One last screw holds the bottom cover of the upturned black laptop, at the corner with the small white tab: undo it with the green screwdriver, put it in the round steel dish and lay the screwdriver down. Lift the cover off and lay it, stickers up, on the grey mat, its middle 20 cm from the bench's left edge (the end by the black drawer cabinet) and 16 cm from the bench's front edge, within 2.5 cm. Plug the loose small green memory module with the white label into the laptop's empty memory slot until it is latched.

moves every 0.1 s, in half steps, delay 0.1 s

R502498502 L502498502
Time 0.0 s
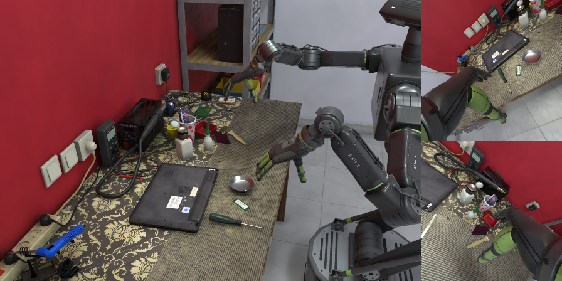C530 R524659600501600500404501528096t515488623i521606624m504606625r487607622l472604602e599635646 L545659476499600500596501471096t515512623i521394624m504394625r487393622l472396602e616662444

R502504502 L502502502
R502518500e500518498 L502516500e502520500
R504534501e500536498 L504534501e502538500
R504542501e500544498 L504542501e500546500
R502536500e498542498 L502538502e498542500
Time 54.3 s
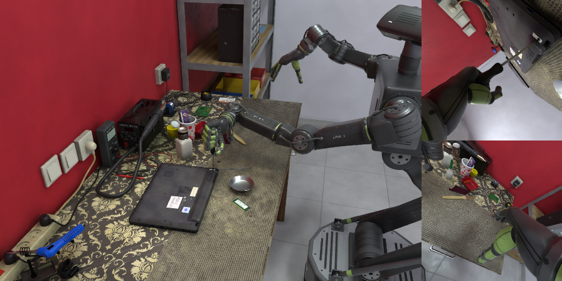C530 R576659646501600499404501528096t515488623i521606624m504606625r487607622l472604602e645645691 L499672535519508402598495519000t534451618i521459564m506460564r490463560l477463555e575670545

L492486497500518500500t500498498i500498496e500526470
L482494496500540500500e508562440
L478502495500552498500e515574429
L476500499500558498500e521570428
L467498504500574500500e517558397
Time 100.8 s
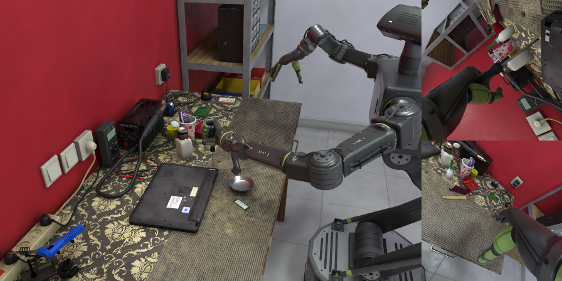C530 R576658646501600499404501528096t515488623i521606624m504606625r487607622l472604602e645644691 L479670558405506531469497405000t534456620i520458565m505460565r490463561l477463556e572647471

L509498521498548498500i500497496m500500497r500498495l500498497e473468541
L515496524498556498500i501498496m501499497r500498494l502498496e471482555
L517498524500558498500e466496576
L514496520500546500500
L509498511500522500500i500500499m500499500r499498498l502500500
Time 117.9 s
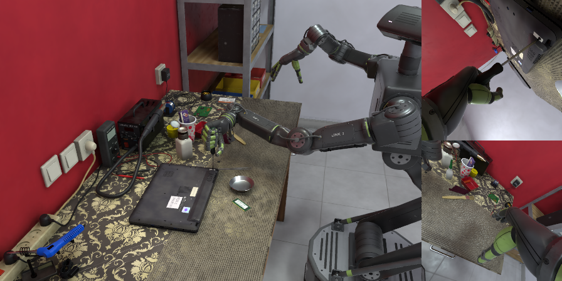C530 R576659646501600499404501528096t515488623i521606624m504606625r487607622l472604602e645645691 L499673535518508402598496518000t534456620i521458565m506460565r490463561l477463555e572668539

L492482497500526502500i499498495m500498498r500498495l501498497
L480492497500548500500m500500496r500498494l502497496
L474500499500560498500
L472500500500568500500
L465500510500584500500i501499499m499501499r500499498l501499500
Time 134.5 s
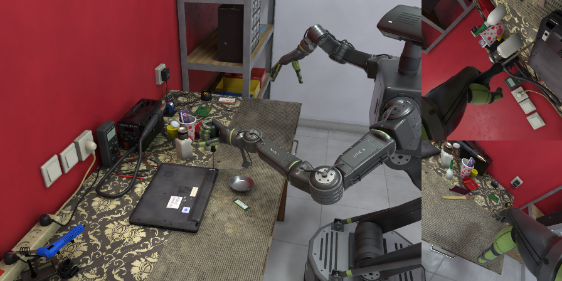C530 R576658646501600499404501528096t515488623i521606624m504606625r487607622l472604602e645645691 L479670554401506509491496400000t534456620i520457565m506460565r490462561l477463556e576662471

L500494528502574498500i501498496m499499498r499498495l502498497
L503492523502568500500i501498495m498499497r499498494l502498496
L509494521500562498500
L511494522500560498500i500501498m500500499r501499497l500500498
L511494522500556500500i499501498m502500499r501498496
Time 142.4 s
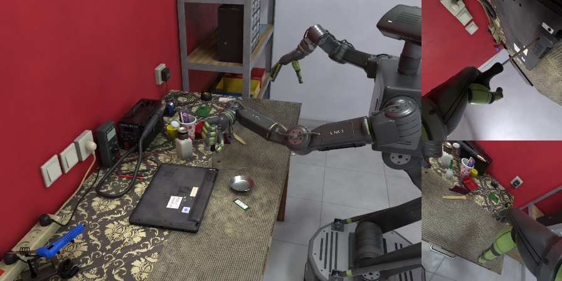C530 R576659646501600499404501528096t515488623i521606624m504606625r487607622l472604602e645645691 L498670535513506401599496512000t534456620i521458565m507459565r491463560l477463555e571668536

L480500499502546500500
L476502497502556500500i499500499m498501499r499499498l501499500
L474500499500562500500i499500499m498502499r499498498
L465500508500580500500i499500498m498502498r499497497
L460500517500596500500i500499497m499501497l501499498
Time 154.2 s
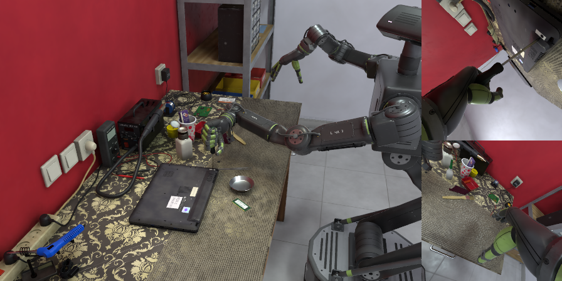C530 R576658646501600499404501528096t515488623i521606624m504606625r487607622l472604602e645645691 L498673535516506402599496516000t534456620i520458564m506459564r490463560l477463555e571668537

L502494496
L502492496
L502492498
L500490498
L500488498
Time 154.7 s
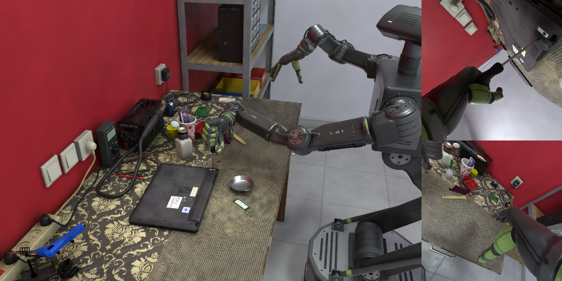C530 R576658646501600499404501528096t515488623i521606624m504606625r487607622l472604602e645645691 L498671535516506402599496516000t534456620i520458564m506459564r490463560l477463555e571667537

L502486496
hold
hold
L502498498
hold
hold
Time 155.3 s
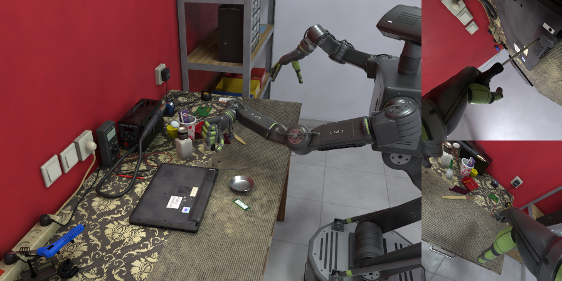C530 R576658646501600499404501528096t515488623i521606624m504606625r487607622l472604602e645645691 L499669535516506402599496516000t534456620i520458564m506459564r490463560l477463555e570667536

hold
L488500498502524500500
L478502499502548500500
L476504495500556500500
L476502497500560500500
L467502506500578498500
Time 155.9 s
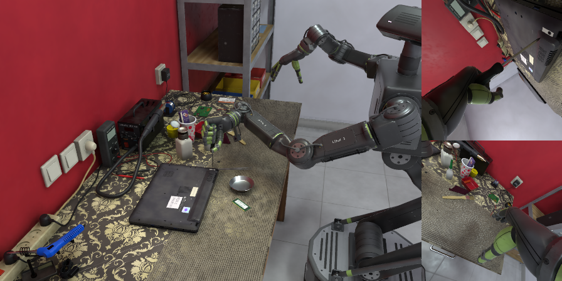C530 R576658646501600499404501528096t515488623i521606624m504606625r487607622l472604602e645645691 L492670535482507402598497482000t534456620i520458564m506459564r490463560l477463555e572679519

L460500515500598498500
L465498522500604500500
L470498528502602500500
L478498533502596500500
L485498536500590500500
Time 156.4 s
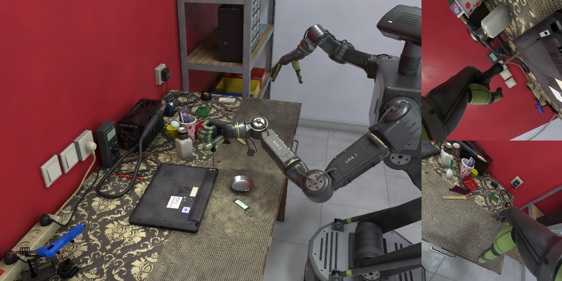C530 R576658646501600499404501528096t515488623i521606624m504606625r487607622l472604602e645645691 L481670544413507452548496412000t534456620i520458564m506459564r490463560l477463555e578680484

L489498537500586498500
L495496526502570498500
L500494514504552499500
L502496514502542498500
L500494512502538500500
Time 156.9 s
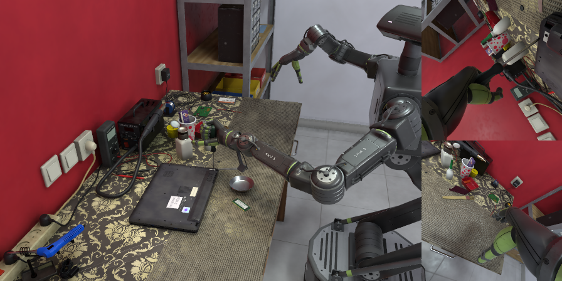C530 R576658646501600499404501528096t515488623i521606624m504606625r487607622l472604602e645645691 L479670556402506518481496402000t534456620i520458564m506459564r490463560l477463555e575657470

L499494510500538500500e476422513
L501496510500536498500e479448522
L503498508498524498500
hold
hold
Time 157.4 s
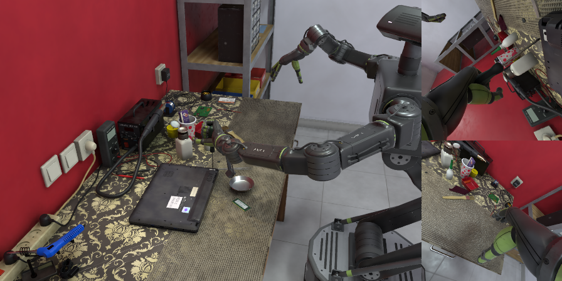C530 R576658646501600499404501528096t515488623i521606624m504606625r487607622l472604602e645645691 L479670559409507542458496409000t534456620i520458564m506459564r490463560l477463555e571645473

hold
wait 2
L502496502
L501496504
hold
hold
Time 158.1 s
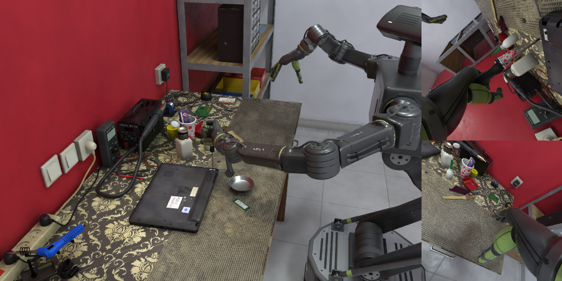C530 R576658646501600499404501528096t515488623i521606624m504606625r487607622l472604602e645645691 L479670559409507542458496409000t534456620i520458564m506459564r490463560l477463555e570645473

hold
L502504500
L502510500500500498500
L502512500
L502510498
hold
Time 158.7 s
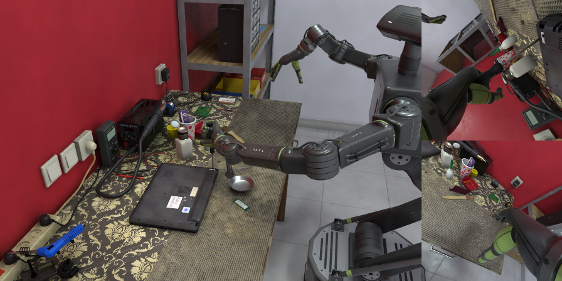C530 R576658646501600499404501528096t515488623i521606624m504606625r487607622l472604602e645645691 L479672559409507542458497409000t534456620i520458564m506459564r490463560l477463555e570646474

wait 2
L502498500
L502500500
L502504500
L502508498500498500500
L499510494500484502500
L498512488500470502500
L498514484500464502500
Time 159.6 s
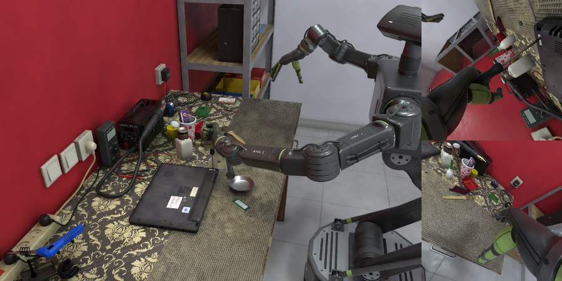C530 R576658646501600499404501528096t515488623i521606624m504606625r487607622l472604602e645645691 L479673558405507531468497405000t534456620i520458564m506459564r490463560l477463555e572650472

L500514484500464502500
L500514484500462502500
L501514480500456502500e535628529
L501512474502444502500i501500498m499501499r501499498l501500500e539638555
L506512469501434504500i502499498r501498498
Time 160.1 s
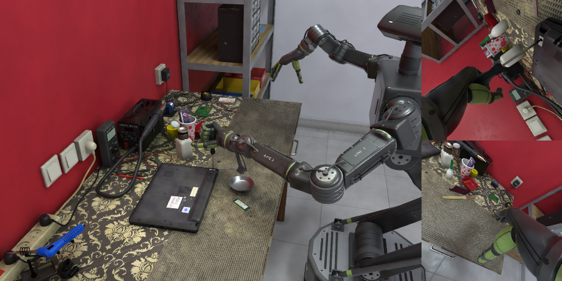C530 R576658646501600499404501528096t515488623i521606624m504606625r487607622l472604602e645645691 L478673552401508493507495400000t534457620i520459565m506460565r490463560l477463555e578674476

L510512465501430504500i502498497m498501498r501497497
L509512473501446504500i501498496
L508508487502472502500m500499497r500498495l500499498
L505504495i499498495m501499497r500498494l500498497
L502502498
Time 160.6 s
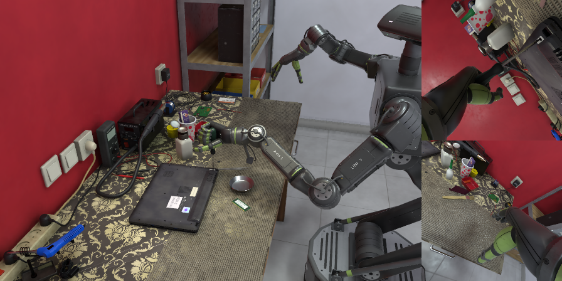C530 R576659646501600499404501528096t515488623i521606624m504606625r487607622l472604602e645645691 L480673545410508458542496409000t534457620i521458564m505460564r490463560l477463555e582688490

hold
L504500501500498502500
Li500499499m501499500r499499499l502500500
Li501499499r499498498
L502502498i501498498m501498500r499497497l503500499
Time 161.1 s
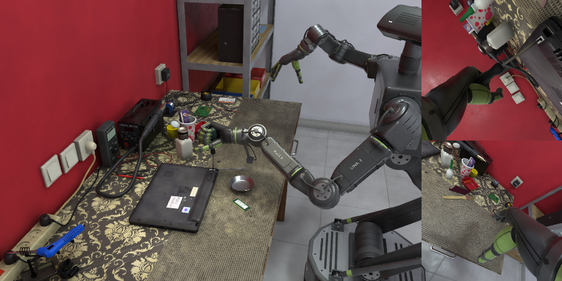C530 R576658646501600499404501528096t515488623i521606624m504606625r487607622l472604602e645645691 L480673545410508457542496410000t534457620i520459565m505460565r490463561l477463555e582688490

Li501498497r500497495l502499498
Li500498496m500498498r500498494l502498496
L498502498i500498495m500498497r500498493l501498496
hold
L498500498
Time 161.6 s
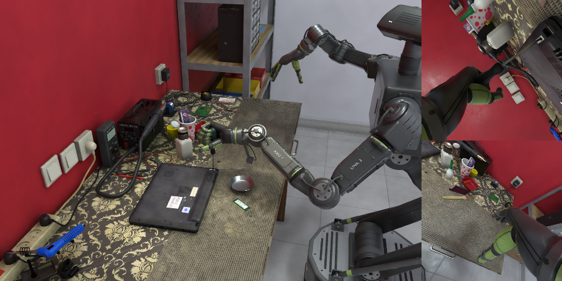C530 R576658646501600499404501528096t515488623i521606624m504606625r487607622l472604602e645645691 L479673545410508457542496409000t534457620i521458564m506459564r490463560l478463555e582688490

L500498498i500500499m499501499r500499499l500499500
Li500499499r500498498l499499499
L502496498i499499498m499502499l499499499
Li499498497m499501498r500497496l499498498
L502494498i500498496m500500497r501497495l500498497
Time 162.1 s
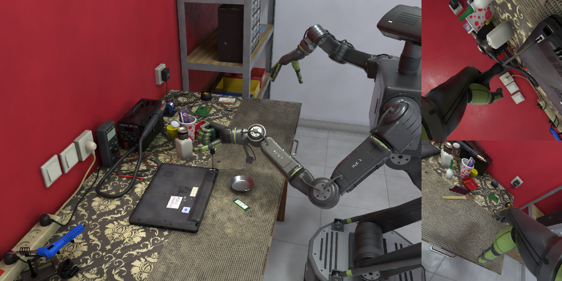C530 R576658646501600499404501528096t515488623i521606624m504606625r487607622l472604602e645645691 L479673545410508457542496410000t534457620i520458565m505461565r490463561l476463555e582688490

Lm501498497r501498494l501498496
L500492500
L500492500
L502492498i501500499m500499501r499499498l502500500
L502490498i501499498m500498501r498498498l503500500
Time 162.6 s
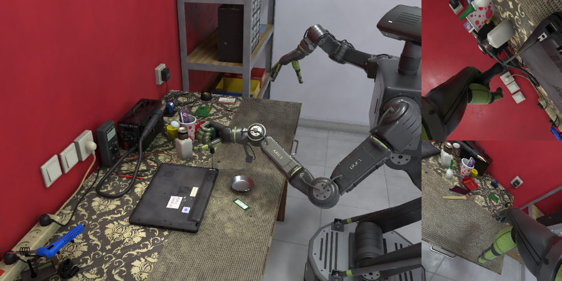C530 R576658646501600499404501528096t515488623i521606624m504606625r487607622l472604602e645645691 L479672545410507457543496410000t534456620i520458564m505460564r491463560l477463554e581688490

L502488498i501499497r498497497
L502486498i500498496m500497499r499497495l502499499
L502488498m500498498l501498498
Li499498495m500499497r500498493l500498497
hold
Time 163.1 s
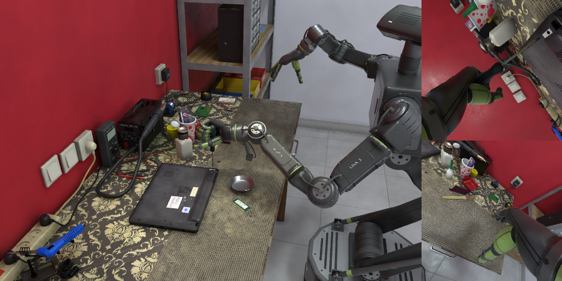C530 R576658646501600499404501528096t515488623i521606624m504606625r487607622l472604602e645645691 L479670545410507457543497410000t534456620i521458564m505459565r489463560l478463555e581687490

hold
Li501500499m500501499r501499499l501500499
Li501499499r501498498
L500498498m500501499l501500498
Li500498498m500501498r501497496l500499497
Li500497496m500500497r500498495l500498496
Li500498496m500499497r500498494
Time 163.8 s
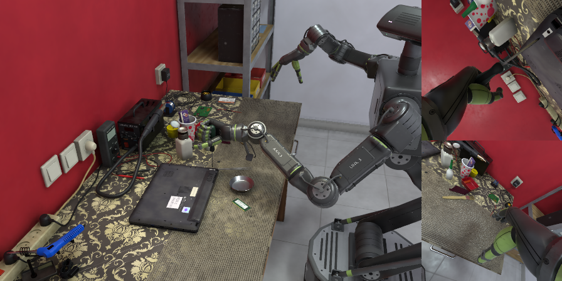C530 R576658646501600499404501528096t515488623i521606624m504606625r487607622l472604602e645645691 L479670544410507457543497410000t534456620i521458565m505461564r491463560l477463555e581687490

hold
L502498498
L502506498i500500499m500499500r499499498l502499500
L502516498i500500498r499498498
L502516498i500499497m500498500r499497497
L502510498i500498496m500498499r499497496l502498499
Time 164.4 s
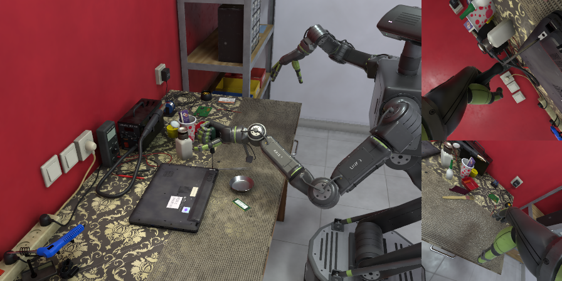C530 R576658646501600499404501528096t515488623i521606624m504606625r487607622l472604602e645645691 L479673544410507457543497410000t534456620i521459565m505460565r490463561l478463556e582688490

L502508498i500498495m500498498r500498495l501498498
L502510498500498500500m500499497r500498494l501498496
L505514495500484500500
L510516487498468500500
L514516482498452500500
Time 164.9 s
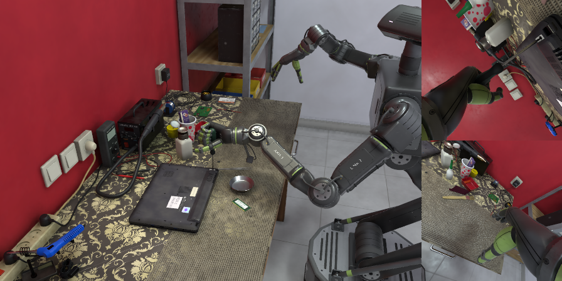C530 R577658646501600499404501528096t515488623i521606624m504606625r487607622l472604602e645645691 L480673542415508447553497415000t534456620i520458564m505459564r490463560l477463555e582690495

L519516478498440500500
L523514481498436502500
L526514483496434501500
L530514488496434501500
L532514490496434501500
